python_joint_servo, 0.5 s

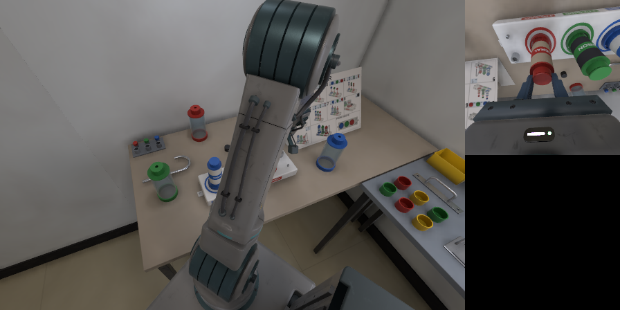R joints 83 21 4 123 36 27 -80, 208 -443 1030, 33 -18 -93, 50 87 1, 37. Torso joints 601. Base. Head -52 49. Camera -29 88 1610, 40 -52 -75, -79 -61 0
arm.servo_j([1.454, 0.360, 0.078, 2.139, 0.621, 0.471, -1.396])
arm.gripper.move(0.037)
torso.move(0.601)
base.move(0.000, 0.000, 0.000)
head.move(-0.910, 0.855)

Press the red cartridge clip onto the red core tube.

arm.servo_j([1.474, 0.404, 0.102, 2.145, 0.654, 0.425, -1.440])
arm.gripper.move(0.027)
torso.move(0.600)
head.move(-0.908, 0.855)
